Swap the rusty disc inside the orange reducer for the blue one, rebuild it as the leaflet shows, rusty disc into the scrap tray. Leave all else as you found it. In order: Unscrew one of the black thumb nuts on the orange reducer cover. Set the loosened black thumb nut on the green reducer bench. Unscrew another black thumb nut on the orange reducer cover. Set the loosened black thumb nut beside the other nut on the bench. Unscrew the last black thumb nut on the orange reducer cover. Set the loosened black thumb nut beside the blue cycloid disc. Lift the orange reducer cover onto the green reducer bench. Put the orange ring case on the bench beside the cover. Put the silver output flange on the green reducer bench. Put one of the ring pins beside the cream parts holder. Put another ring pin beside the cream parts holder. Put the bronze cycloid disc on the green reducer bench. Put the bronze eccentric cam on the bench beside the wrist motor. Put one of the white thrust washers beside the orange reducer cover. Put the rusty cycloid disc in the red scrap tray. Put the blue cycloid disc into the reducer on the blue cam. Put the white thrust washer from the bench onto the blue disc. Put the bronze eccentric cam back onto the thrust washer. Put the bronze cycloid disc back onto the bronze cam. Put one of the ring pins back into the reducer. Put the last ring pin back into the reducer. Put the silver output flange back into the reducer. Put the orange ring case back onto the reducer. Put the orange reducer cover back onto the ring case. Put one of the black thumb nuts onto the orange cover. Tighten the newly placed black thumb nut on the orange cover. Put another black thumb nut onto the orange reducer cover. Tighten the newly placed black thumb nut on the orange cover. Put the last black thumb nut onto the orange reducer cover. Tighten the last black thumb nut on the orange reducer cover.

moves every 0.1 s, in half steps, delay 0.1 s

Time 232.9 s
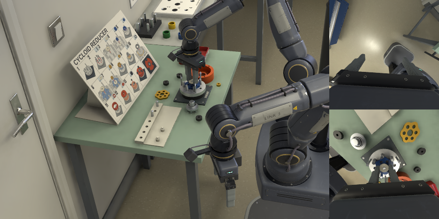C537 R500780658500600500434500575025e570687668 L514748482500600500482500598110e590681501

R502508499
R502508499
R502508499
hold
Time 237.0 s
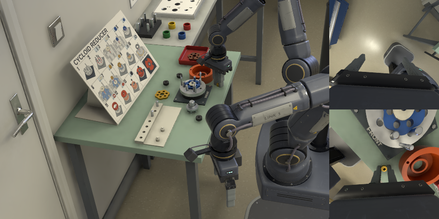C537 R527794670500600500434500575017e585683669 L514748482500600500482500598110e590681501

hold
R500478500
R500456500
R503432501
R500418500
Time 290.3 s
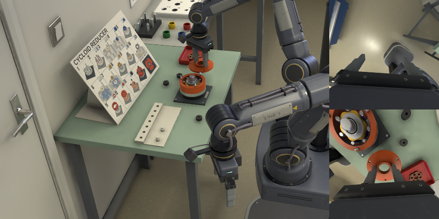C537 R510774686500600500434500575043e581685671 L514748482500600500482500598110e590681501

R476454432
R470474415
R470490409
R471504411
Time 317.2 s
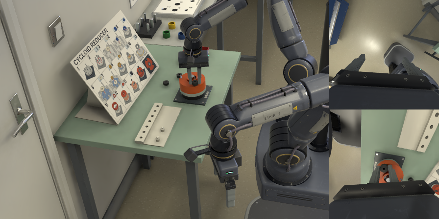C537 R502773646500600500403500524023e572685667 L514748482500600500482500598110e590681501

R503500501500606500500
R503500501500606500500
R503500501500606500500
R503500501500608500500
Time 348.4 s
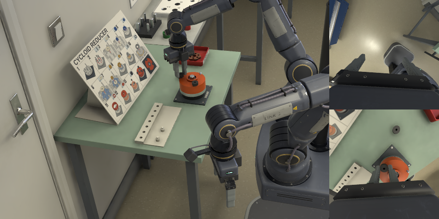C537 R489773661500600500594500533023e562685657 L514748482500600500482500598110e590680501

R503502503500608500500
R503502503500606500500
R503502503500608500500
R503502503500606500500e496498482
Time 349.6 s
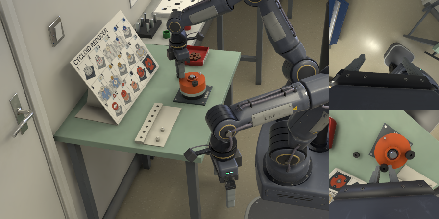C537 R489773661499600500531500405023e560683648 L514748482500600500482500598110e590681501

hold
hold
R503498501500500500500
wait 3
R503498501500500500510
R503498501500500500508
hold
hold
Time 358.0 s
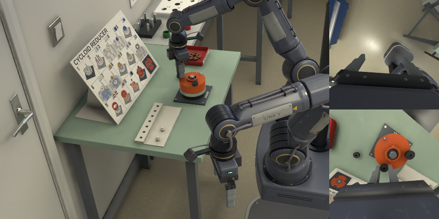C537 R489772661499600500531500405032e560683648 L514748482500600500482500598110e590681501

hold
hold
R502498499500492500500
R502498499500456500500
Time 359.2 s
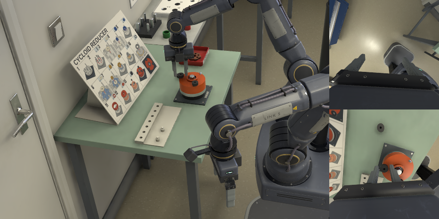C537 R489773662499600500597501525031e562685657 L514748482500600500482500598110e590681501

R502498499500392500500e504510528
R502500499500396500500
R503500501500396500500
R502498499500394500500
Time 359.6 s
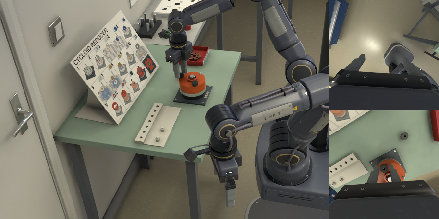C537 R489773662500600500541500591031e563687662 L514748482500600500482500598110e590681501

R502498499500392500500
R503500501500394500500
R503500501500394500500
R502498499501394502500
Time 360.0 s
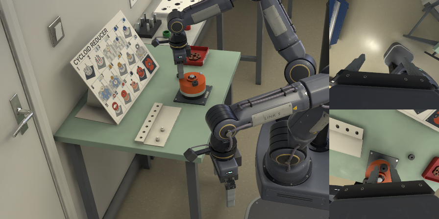C537 R489773662500600500472500596031e563689666 L514748482500600500482500598110e590681501

R502498499501394502500
R503498501500394500500
R503498501500396500500
R502498499500392500500
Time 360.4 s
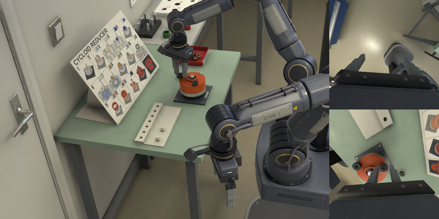C537 R489772662500600500412500548031e564691670 L514748482500600500482500598110e590681501

R504500499500394500500
R502500499501394502500
R502498499501394502500e503516525
R502498499500396500500
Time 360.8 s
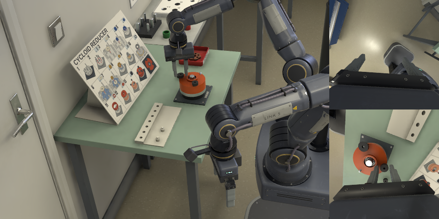C537 R489772661500600500404500472031e564694675 L514748482500600500482500598110e590681501

R503500501500392500500
R503500501501392502500
R502498499501400502500
R502498499500440500500
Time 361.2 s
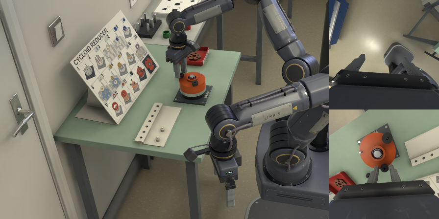C537 R489772661500600500457500410031e564697679 L514748482500600500482500598110e590681501

R500498500500476500500
hold
R502498499500500500481
hold
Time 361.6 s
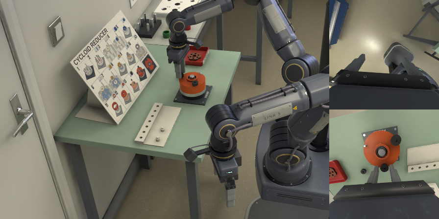C537 R489772661500600500461500408031e564698679 L514748482500600500482500598110e590681501

hold
hold
hold
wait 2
R503500501500546500500
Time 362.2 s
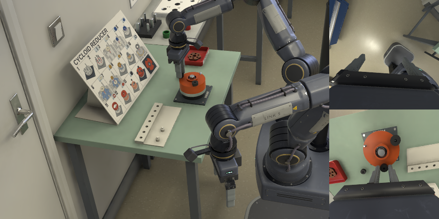C537 R489772661500600500461500408024e564698679 L514748482500600500482500598110e590681501

R503500501500590500500
R503500501500604500500
R503500501500608500500
R503500501500608500500
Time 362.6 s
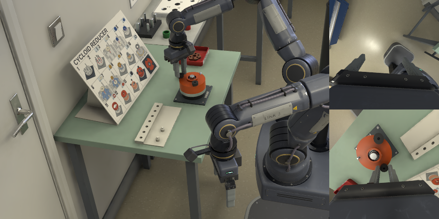C537 R489772661500600500406500465024e564694675 L514748482500600500482500598110e590681501

R503500501500606500500
R503500501500608500500
R503500501500604500500e500492487
R503500501500608500500
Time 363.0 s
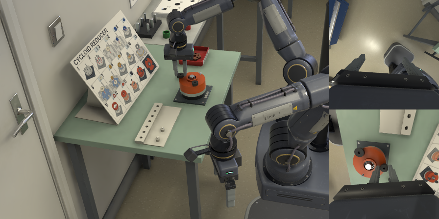C537 R489772661500600500406500533024e564692671 L514748482500600500482500598110e590681501

R503500501500608500500
R503500501500606500500
R503500501500604500500
R503500501498606501500
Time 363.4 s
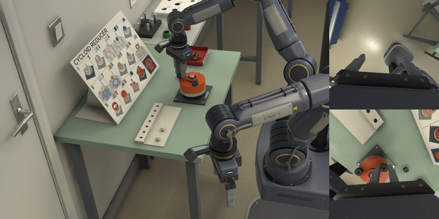C537 R489772661500600500467500595024e563689667 L514748482500600500482500598110e590681501

R503500501498606501500
R503500501499604498500
R503500501499608498500
R503500501500606500500
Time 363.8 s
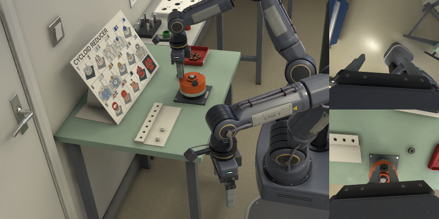C537 R489773661500600500535500594024e563687663 L514748482500600500482500598110e590681501

R503500501500608500500
R503500503500606500500
R503500503500608500500
R503500503500608500500
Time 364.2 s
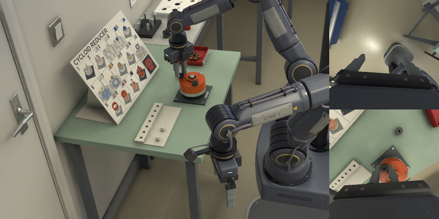C537 R489773661500600500591500541024e562686658 L514748482500600500482500598110e590681501

R503500503500608500500
R503500503500606500500e497496486
R503500503500604500500
R503500503500608500500
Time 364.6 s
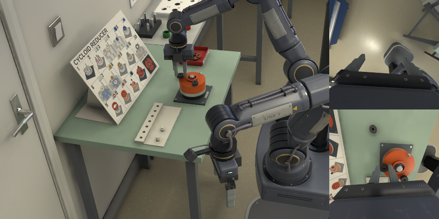C537 R489773661500600499593500464024e561684654 L514748482500600500482500598110e590681501

R503500503500608500500
R503500503500608500500
R503500503499598498500
R503500503499562498500
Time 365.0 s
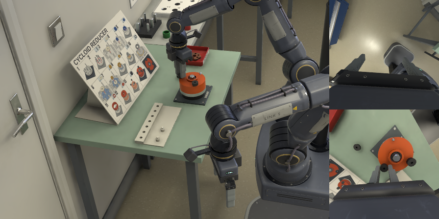C537 R489773661499600500540500408024e560683649 L514748482500600500482500598110e590681501

hold
hold
hold
R503498501500500500500
hold
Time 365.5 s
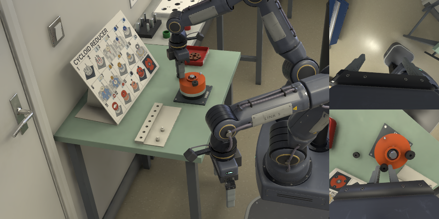C537 R489773661499600500531500405024e560683648 L514748482500600500482500598110e590681501

hold
hold
R503498501500500500500
hold
hold
hold
R503498501500500500510
R503498501500500500507
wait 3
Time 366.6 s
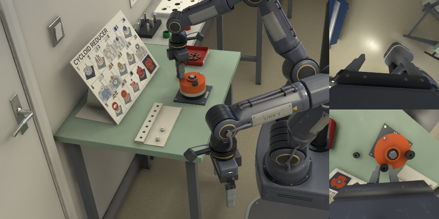C537 R489773661499600500531500405032e560683648 L514748482500600500482500598110e590681501

hold
R502500499500488500500
R503500501500450500500
R503500501500412500500
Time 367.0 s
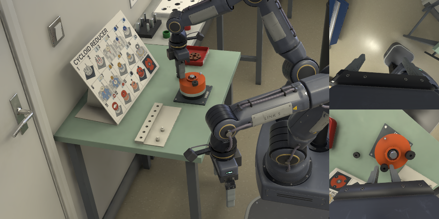C537 R489773661500600500546500411031e560683649 L514748482500600500482500598110e590681501

R503500501500398500500
R503500501500392500500
R503498501501392502500
R502498499501392502500
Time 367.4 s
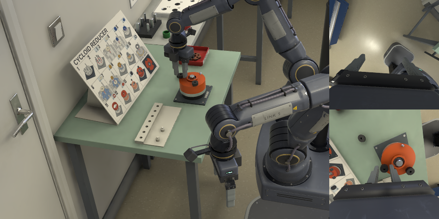C537 R489773662500600500592500460031e561684654 L514748482500600500482500598110e590681501

R502498499500396500500
R503498501500396500500
R503500501500394500500
R502500499500394500500
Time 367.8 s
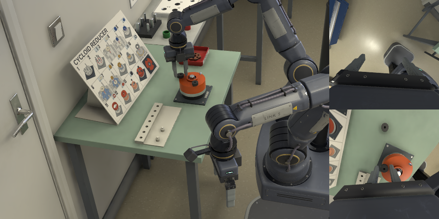C537 R489773662500600500593500537031e562686659 L514748482500600500482500598110e590681501

R502498499500394500500
R502498499500392500500
R503498501500396500500
R503500501500394500500
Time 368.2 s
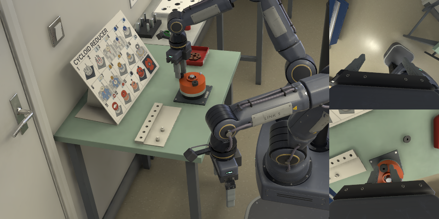C537 R489773661500600500539500592031e563687663 L514748482500600500482500598110e590681501

R502500499501392502500
R502498499501394502500
R503498501500396500500e503512525
R503498501500392500500
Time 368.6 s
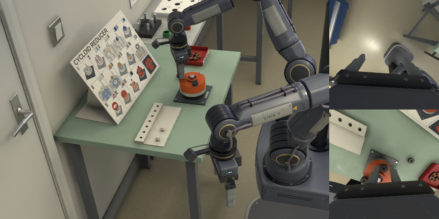C537 R489773661500600500453500588031e563689667 L514748482500600500482500598110e590681501

R502500499500392500500
R504498499500392500500
R502498499501396502500
R502500499501396502500
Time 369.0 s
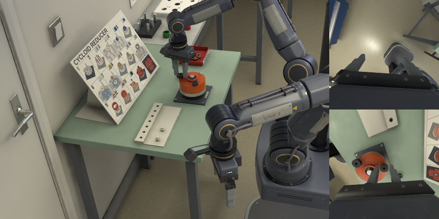C537 R489773662500600500407500537031e564692671 L514748482500600500482500598110e590681501

R503500501500392500500
R503498501500396500500
R502498499501396502500
R502500499501394502500e500518523
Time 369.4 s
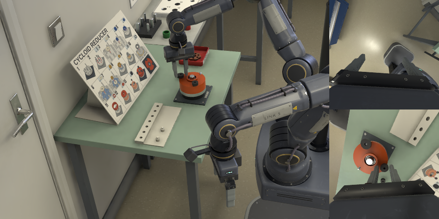C537 R489773662500600500408500460031e564694675 L514748482500600500482500598110e590681501

R502500499500394500500
R503498501500404500500
R502498499500440500500
R502498499
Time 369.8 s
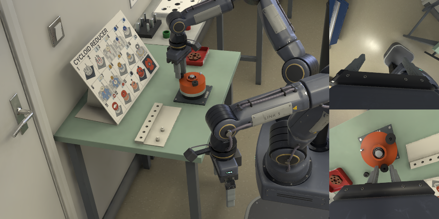C537 R489773662500600500458500409031e564698679 L514748482500600500482500598110e590681501

R501498502500498500500
R503498501500500500481
hold
R502500499
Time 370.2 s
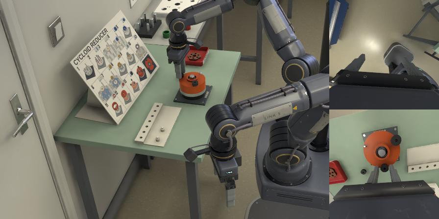C537 R489773662500600500461500408031e564698679 L514748482500600500482500598110e590681501

hold
hold
hold
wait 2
R503500501500544500500
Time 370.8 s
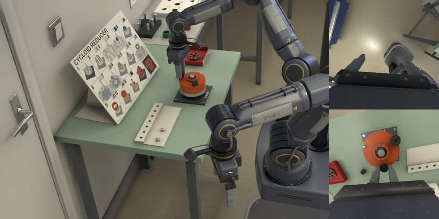C537 R489773661500600500461500408023e564698679 L514748482500600500482500598110e590681501

R503500501500588500500
R503500501500606500500
R503500501500608500500
R503500501500606500500
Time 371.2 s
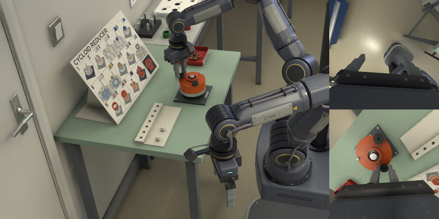C537 R489773661500600500406500465023e564694675 L514748482500600500482500598110e590681501

R503500501500606500500
R503500501500608500500
R503500503500606500500
R503500503500608500500e499492485
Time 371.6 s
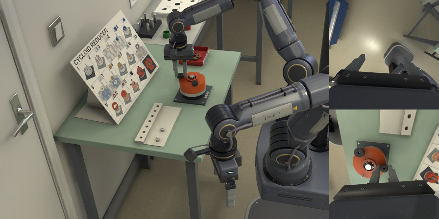C537 R489773661499600500410500543023e564691671 L514748482500600500482500598110e590681501

R503500503500606500500
R503500501499606498500
R503500501499606498500
R503500501499606498500
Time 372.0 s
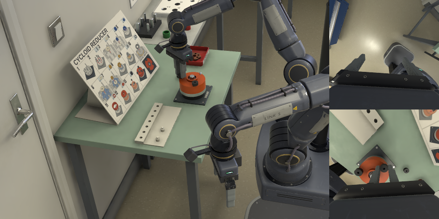C537 R489773661499600500458500591023e563689667 L514748482500600500482500598110e590681501

R503500503499608498500
R503500503499606498500
R503500503499606498500
R503500501500608500500
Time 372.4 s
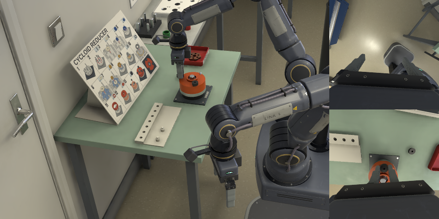C537 R489773661500600500535500593023e563687662 L514748482500600500482500598110e590681501

R503500501500606500500
R503500501500608500500
R503500501500608500500
R503500503500606500500
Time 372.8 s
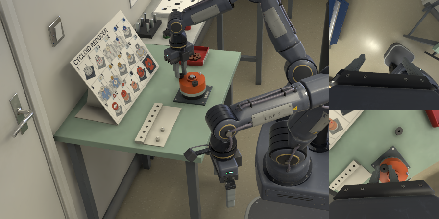C537 R489773661500600500595500532023e562686658 L514748482500600500482500598110e590681501

R503500503500606500500e497496486
R503500503500608500500
R503500503500606500500
R503500501500608500500
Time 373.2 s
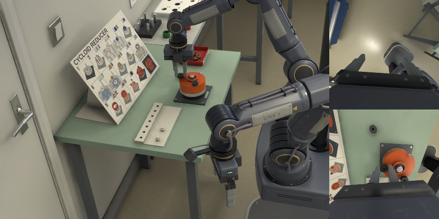C537 R489773661500600500589500454023e561684654 L514748482500600500482500598110e590681501

R503500501500604500500
R503500503500608500500
R503500503499600498500
R503500503499562498500
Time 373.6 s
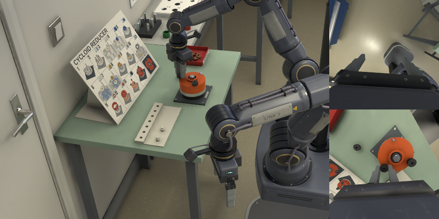C537 R489773661500600499535500406023e560683649 L514748482500600500482500598110e590681501

R503500503500522500500
hold
hold
R503498501500500500500
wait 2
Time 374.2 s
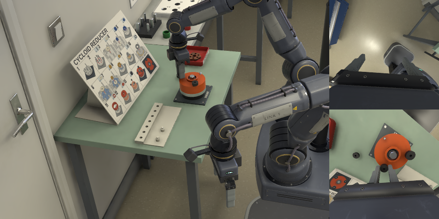C537 R489773661499600499530500405023e560683648 L514748482500600500482500598110e590681501

hold
R503498501500500500500
hold
hold
hold
R503498501500500500510
R503498501500500500508
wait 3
R502500499500470500500
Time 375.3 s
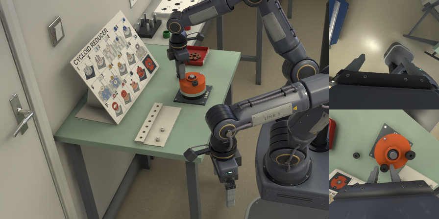C537 R489773661499600499530500405031e560683648 L514748482500600500482500598110e590681501

R503500501502428499500
R503500501502402499500
R502500499500394500500
R502498499498392501500
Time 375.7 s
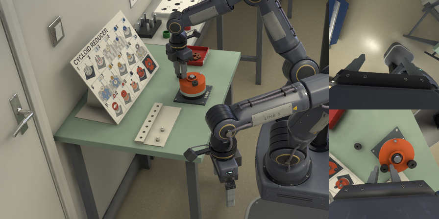C537 R489773661500600500575500434031e561684652 L514748482500600500482500598110e590681501

R503498501500394500500
R503498501501394502500
R502498499500394500500
R503498501500394500500
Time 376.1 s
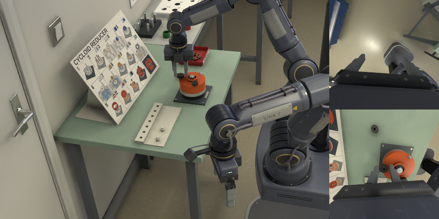C537 R489773662500600500600500508031e562685657 L514748482500600500482500598110e590681501

R503500501500394500500
R502500499500394500500
R502500499500394500500
R502498499500396500500
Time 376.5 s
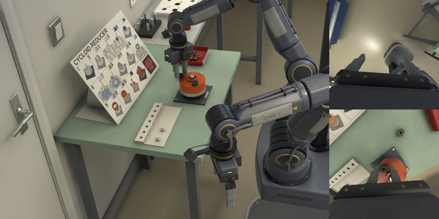C537 R489773661500600500564500577031e562687661 L514748482500600500482500598110e590681501

R502498499500394500500
R503498501500392500500
R503500501500394500500
R502498499501394502500e504512526
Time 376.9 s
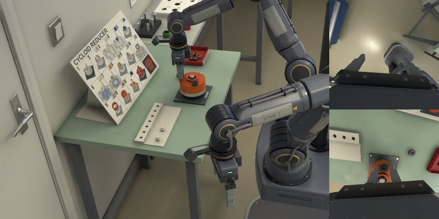C537 R489773662500600500481500598031e563688665 L514748482500600500482500598110e590681501

R502498499501392502500
R503498501500394500500
R503500501500392500500
R502500499500394500500
